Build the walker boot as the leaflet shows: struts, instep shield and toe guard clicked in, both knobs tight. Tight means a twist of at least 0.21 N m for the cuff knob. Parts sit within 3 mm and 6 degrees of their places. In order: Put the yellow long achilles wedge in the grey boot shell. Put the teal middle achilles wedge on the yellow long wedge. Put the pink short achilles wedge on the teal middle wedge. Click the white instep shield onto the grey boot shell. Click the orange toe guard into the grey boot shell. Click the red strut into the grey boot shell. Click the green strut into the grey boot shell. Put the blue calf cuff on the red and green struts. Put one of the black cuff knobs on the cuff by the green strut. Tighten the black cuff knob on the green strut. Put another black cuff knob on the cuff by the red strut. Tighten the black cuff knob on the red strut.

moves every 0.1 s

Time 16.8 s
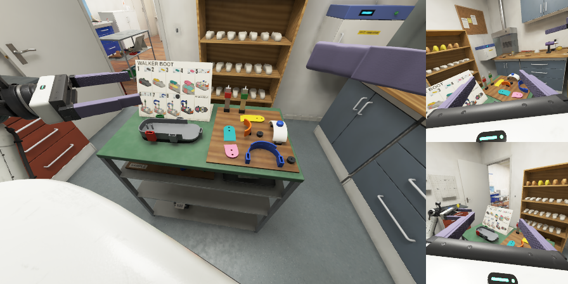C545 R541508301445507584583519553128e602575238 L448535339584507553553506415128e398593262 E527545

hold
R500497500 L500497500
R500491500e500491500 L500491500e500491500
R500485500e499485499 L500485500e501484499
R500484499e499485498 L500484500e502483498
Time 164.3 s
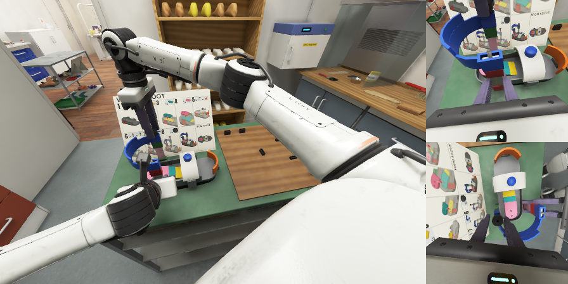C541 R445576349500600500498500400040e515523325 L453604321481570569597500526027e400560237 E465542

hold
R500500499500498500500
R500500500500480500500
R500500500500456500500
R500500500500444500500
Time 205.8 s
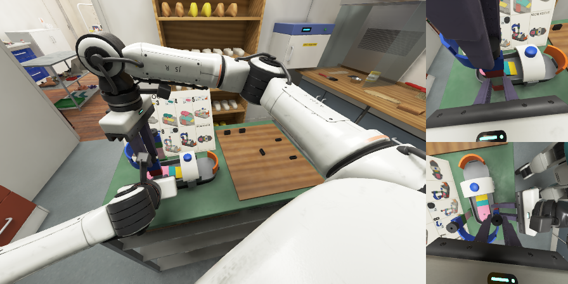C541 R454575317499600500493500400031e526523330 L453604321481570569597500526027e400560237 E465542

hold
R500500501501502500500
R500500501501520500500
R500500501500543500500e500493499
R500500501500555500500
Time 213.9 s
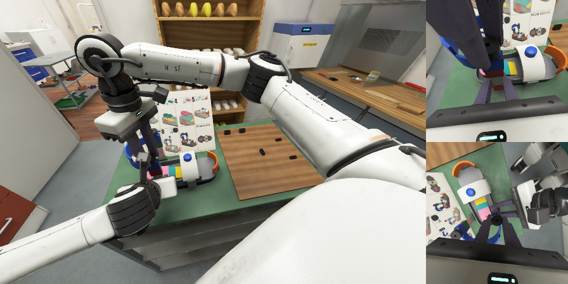C541 R453575317500600501463500407031e526522330 L453604321481570569597500526027e400560237 E465542

R500500501500559500500
R500500501500558500500
R500500501500558501500
R500500501500559501500
R500500501500559501500
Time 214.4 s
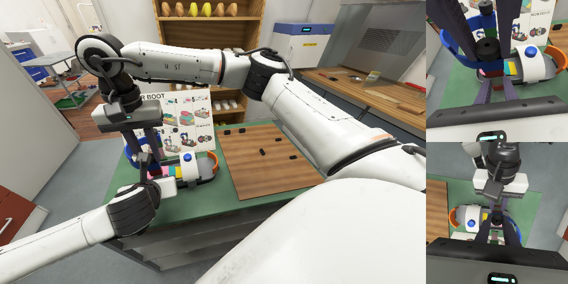C541 R454575317500600500400500491031e526520330 L453604321481570569597500526027e400560237 E465542

R500500500500558501500
R499500501501558501500e501492499
R499500501501558501500
R499500501501559501500
R499500501501559501500
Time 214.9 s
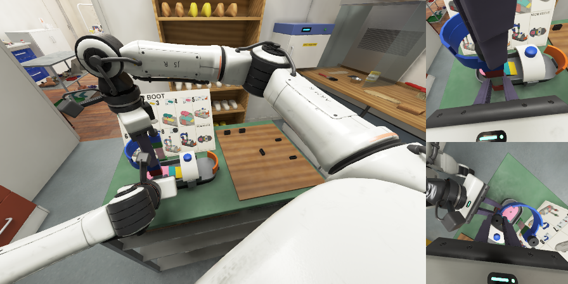C541 R454576317500600500437500578031e527518330 L453604321481569569597500526027e400560237 E465542

R499500501501558501500
R499500501501558501500
R499500501501559501500
R499500501501559501500
R499500501501558500500e501491498
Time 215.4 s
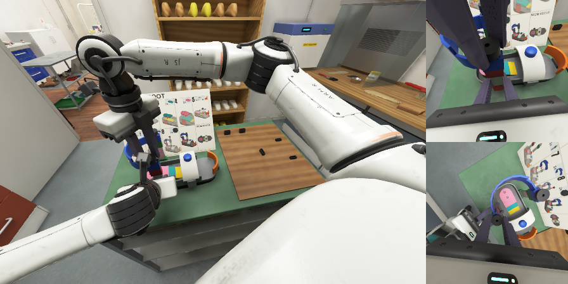C541 R454576317500600500551500586031e528515329 L453604321481570569597500526027e400560237 E465542

R499500502501558500500
R499500502501559500500
R499500502501559500500
R500501502501558500500
R500501502501558500500
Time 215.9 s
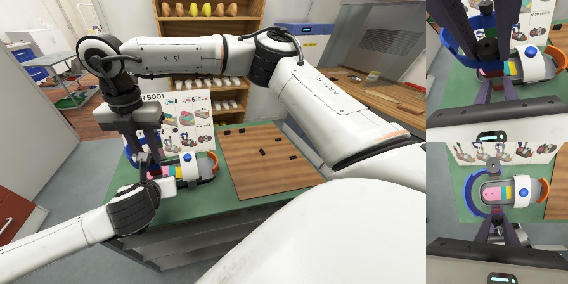C541 R454576317500600500600500494031e528511328 L453604321481570569597500526027e400560237 E465542

R500501502501559500500
R500500502501559500500
R500500502501557500500e500489496
R500500502500539500500
hold
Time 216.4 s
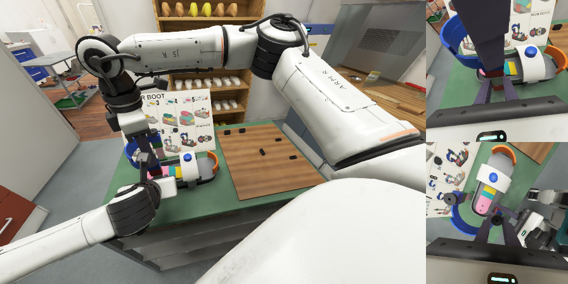C541 R453576317500600500550500414031e528507327 L453604321481570569597500526027e400560237 E465542

R500500501501503500500
hold
hold
R500500502500499500510
hold
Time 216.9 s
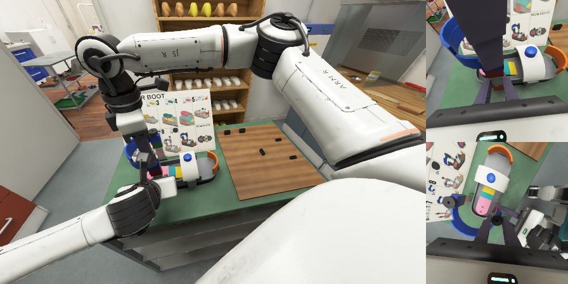C541 R453576317500600500548500412031e528507327 L453604321481570569597500526027e400560237 E465542

hold
hold
R501500499500498500500
R501500499500480500500
R500500499500457500500
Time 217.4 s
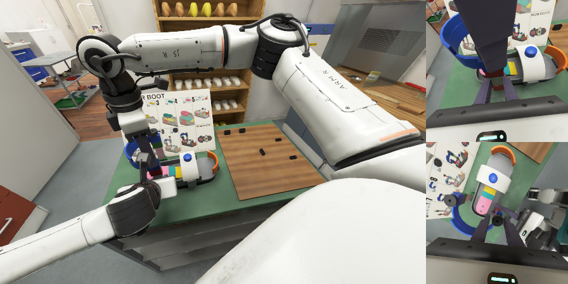C541 R454576317499600500552501415041e528508327 L453604321481569569597500526027e400560237 E465542

R500500500501444499500
R500500500501442500500
R500500500500441500500
R500500500500441500500
R500500500500441499500
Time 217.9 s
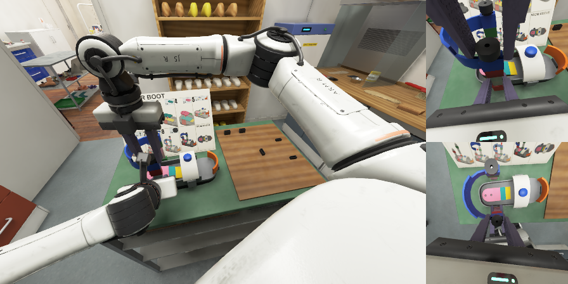C541 R454576317500600500599500513041e528512328 L453604321481569569597500526027e400560237 E465542

R500500500500441499500
R499500500500442500500e500504501
R500500500500442500500
R500500500500441500500
R500500500500441500500
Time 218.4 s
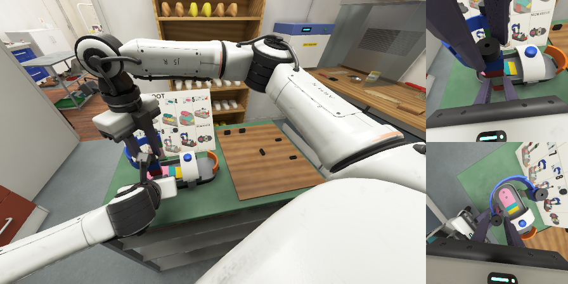C541 R453576317500600501533500594041e527515329 L453604321481569569597500526027e400560237 E465542

R500500500500441500500
R500500500500441500500
R500500500500442500500
R500500500500442500500
R500501500500441499500
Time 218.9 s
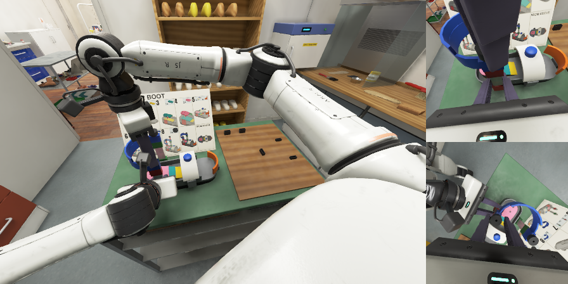C541 R453575317499600501439499579041e527519330 L453604321481569569597500526027e400560237 E465542

R500500499500441499500e500502500
R500499499500441500500
R501500500500443500500
R500501500500461500500
R500500500
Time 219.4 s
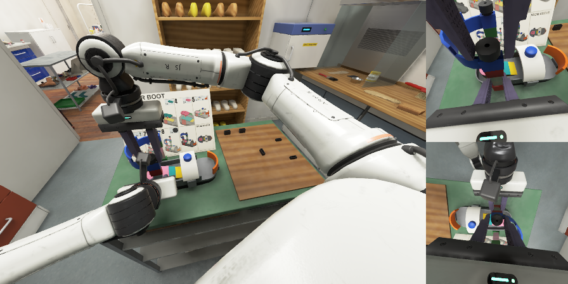C541 R454576317500600500401500485041e527521330 L453604321481569569597500526027e400560237 E465542

R500500500500497500500
hold
hold
R500500500500501500460
hold
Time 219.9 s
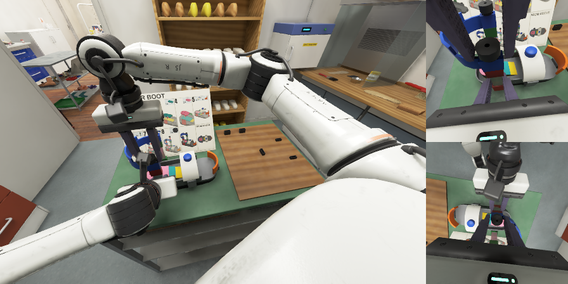C541 R454576317499600500402500479041e527521330 L453604321481569569597500526027e400560237 E465542

hold
hold
hold
hold
R500499500500501500500
R500499500500519500500
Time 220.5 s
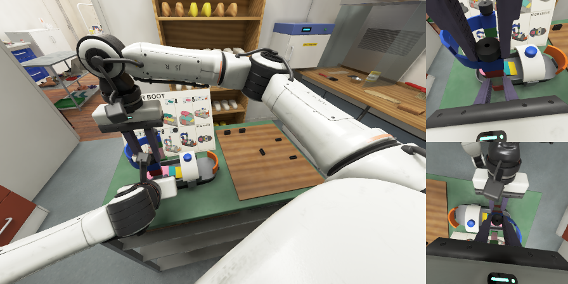C541 R454576317500600500402500479031e527521330 L453604321481569569597500526027e400560237 E465542

R500500500500542500500
R500500500500553500500
R500500500500556500500
R499500500500557500500e502492499
R499500500500557500500
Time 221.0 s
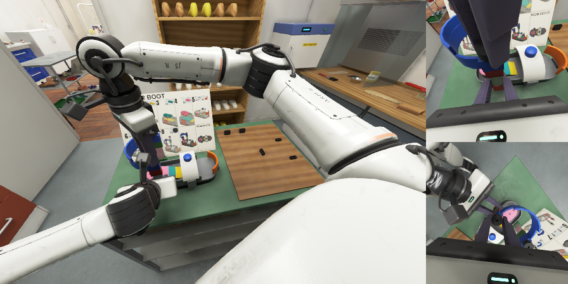C541 R454576317500600500433500574031e527519330 L453604321481570569597500526027e400560237 E465542

R499500500500556500500
R499500501500555500500
R499500501500544500500
R499500501500529501500
R499500501500521501500
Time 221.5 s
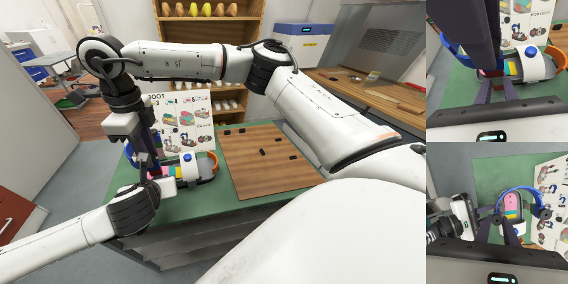C541 R454576317500600500505500600031e527517329 L453604321481570569597500526027e400560237 E465542

R499500501500519500500
R499500501500519500500
R499500501500519500500
R499500501501519500500
R499500501501518501500
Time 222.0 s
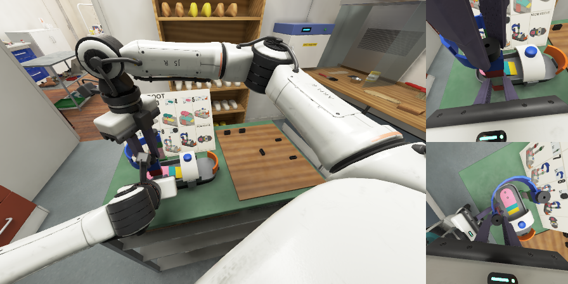C541 R454576317500600500540500592031e527516329 L453604321481569569597500526027e400560237 E465542

R499500502500518501500
R499500502500519500500
R499500502501519500500
R499500501501519500500
R499500502500519500500
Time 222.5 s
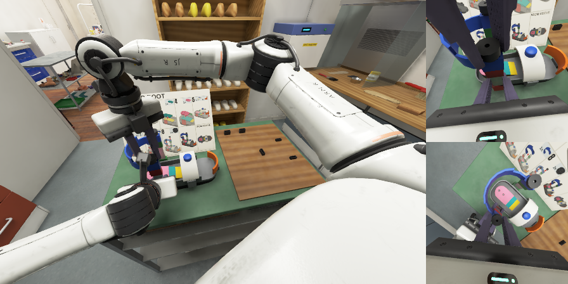C541 R454576317500600500567500575031e527515329 L453604321481570569597500526027e400560237 E465542

R499500502500518501500
R499500502501518501500
R499500502501519500500
R499500502500519500500
R499500502501518501500
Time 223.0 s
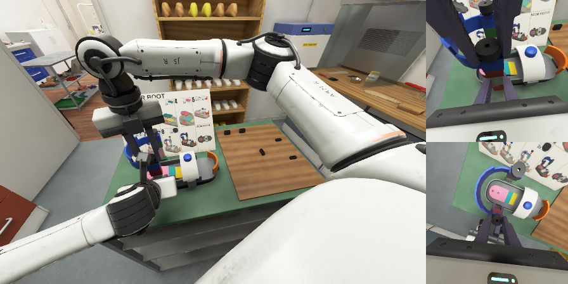C541 R454576317500600500588500547031e527514329 L453604321481570569597500526027e400560237 E465542

R499500502501512500500
R499500502500505500500
hold
hold
R500500502501507500500
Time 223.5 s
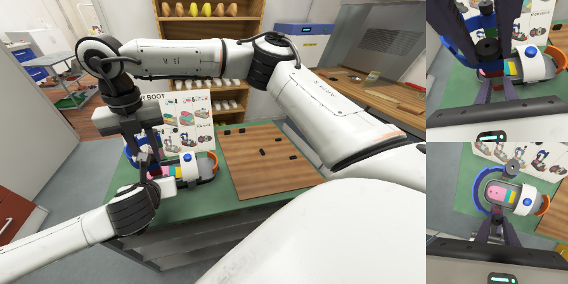C541 R454576317500600500593500537031e527514329 L453604321481570569597500526027e400560237 E465542

R500500502501514501500
R500500502501517500500e502495499
R499500502500517500500
R499500502500517500500
R500500502501517500500
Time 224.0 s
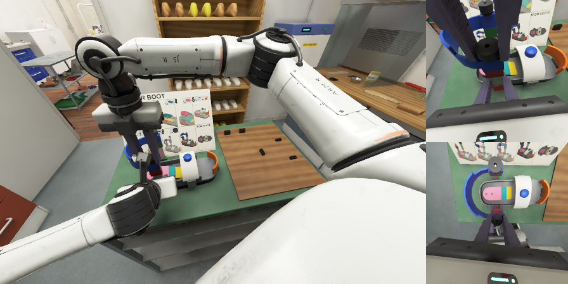C541 R454576317500600500600500505031e528512328 L453604321481570569597500526027e400560237 E465542

R500500502501518500500
R500500502501518500500
R500500502500517500500
R500500501500517500500
R500500501500518500500
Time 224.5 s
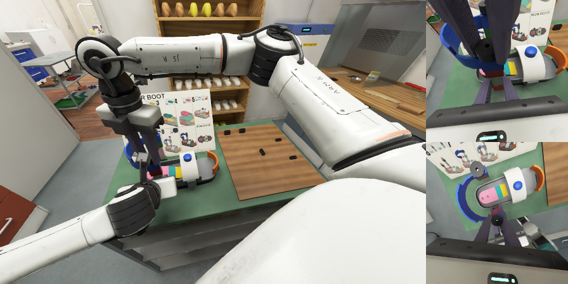C541 R454576317500600500596500474030e528511328 L453604321481569569597500526027e400560237 E465542

R500500501501517500500
R500500501501511500500
hold
hold
R500500501500502500512
hold
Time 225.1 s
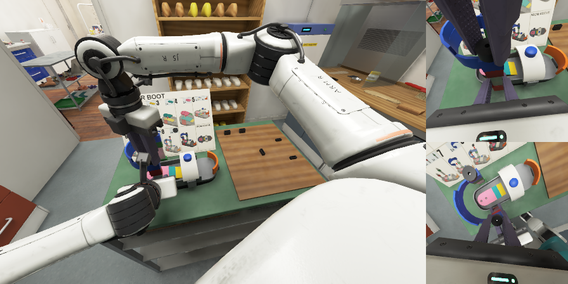C541 R454576317500600501593500462030e528510328 L453604321481569569597500526027e400560237 E465542

hold
hold
hold
hold
R500500500500500500508 L500500500500500500523
hold
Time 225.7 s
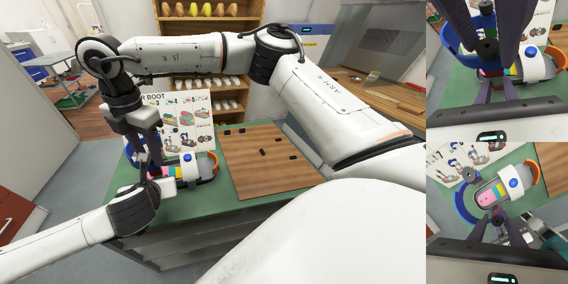C541 R454576317500600501592500461050e528510328 L453604321481569569597500526027e400560237 E465542

hold
hold
hold
L500500500
R500495500 L501498497
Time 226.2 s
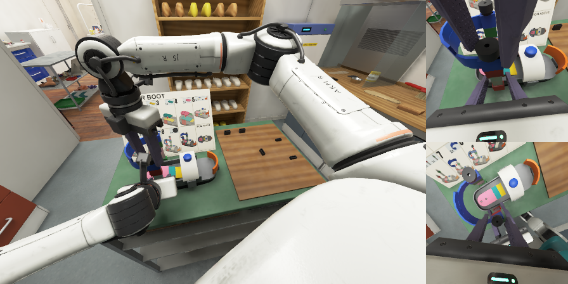C541 R454576317500600501592500461050e528510328 L453604321481569569597500526050e400560237 E465542

R500488501 L502494494
R500476502501500501500 L503487489
R501463502 L504482483
R504451502501500501500 L505476478
R507442504502500501500 L506470476e497485504
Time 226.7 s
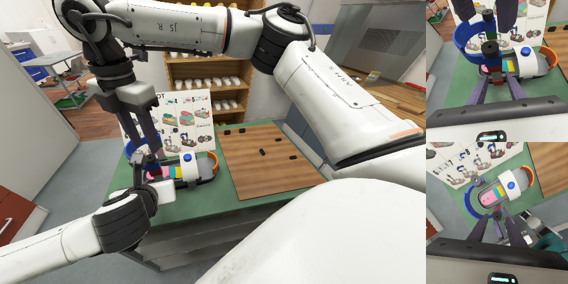C541 R454563318499600502592502461050e529504326 L454598314482569570597500526050e399558237 E465542

R515441510504500503500 L506465477499500500500e496468509
R526447516507500506500 L506462480e495454511
R536469523510500509500 L505467484e499458509
R542499527512500510500 L504476487e499467505
R539527526511500509500 L503487492e500476503
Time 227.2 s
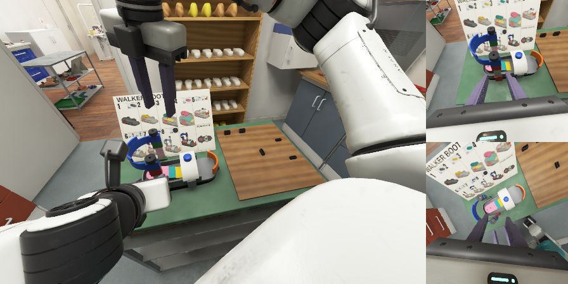C541 R469540328486598517591520463050e550497326 L457579303482570569597500526050e396539240 E465542

R531546521508500507500e554527509 L501495497
R522553515506500505500e541528507
R516550510504500504500e530525504
R512541507502500502500e521520502
R508528505502500501500
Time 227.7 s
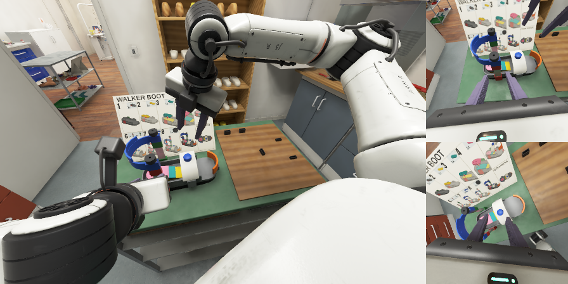C541 R481565336476593527588533466050e571510330 L458578302482570569597500526050e397536241 E465542

R504516502
hold
hold
hold
hold
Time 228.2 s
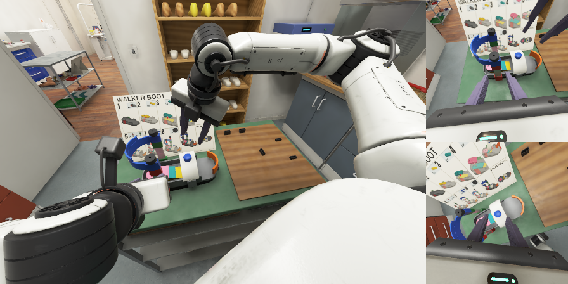C541 R482569337475593528588534466050e573512330 L458578302482570569597500526050e397536241 E465542

hold
hold
hold
hold
hold
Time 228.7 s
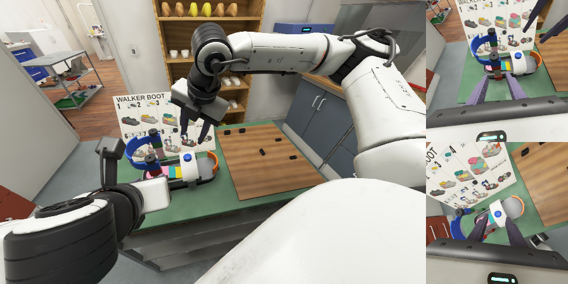C541 R482569337476593528588534466050e573512330 L458578302482570569597500526050e397536241 E465542

done
